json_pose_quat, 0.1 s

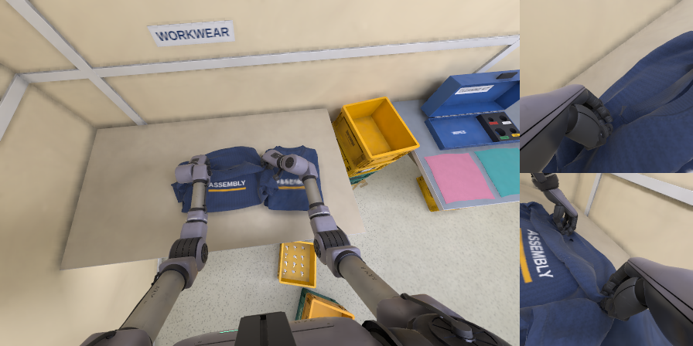R 559 -74 60, 1 18 -98, 84 54 10, 0, tips 13 44 122, 21 55 125, 5 55 125, -11 50 122, -29 51 109. L 603 229 18, 0 -7 -100, -100 3 0, 0, tips 16 -46 120, 22 -59 125, 5 -57 123, -11 -55 122, -30 -56 109. Base. Camera 216 -6 868, 36 -4 -93, -11 -99 0
{"right": {"position": [0.559, -0.074, 0.060], "rotation": [0.040, -0.473, -0.876, -0.080], "gripper": 0.000, "thumb": [0.013, 0.044, 0.122], "index": [0.021, 0.055, 0.125], "middle": [0.005, 0.055, 0.125], "ring": [-0.011, 0.050, 0.122], "little": [-0.029, 0.051, 0.109]}, "left": {"position": [0.603, 0.229, 0.018], "rotation": [0.026, 0.694, -0.719, 0.026], "gripper": 0.000, "thumb": [0.016, -0.046, 0.120], "index": [0.022, -0.059, 0.125], "middle": [0.005, -0.057, 0.123], "ring": [-0.011, -0.055, 0.122], "little": [-0.030, -0.056, 0.109]}, "base": [0.000, 0.000, 0.000]}

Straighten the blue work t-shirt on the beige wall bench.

{"right": {"position": [0.559, -0.074, 0.059], "thumb": [0.021, 0.081, 0.098], "index": [0.019, 0.032, 0.113], "middle": [0.005, 0.043, 0.119]}, "left": {"position": [0.604, 0.229, 0.018], "thumb": [0.020, -0.074, 0.103], "index": [0.020, -0.036, 0.115], "middle": [0.005, -0.048, 0.120], "ring": [-0.011, -0.053, 0.122], "little": [-0.029, -0.056, 0.109]}}
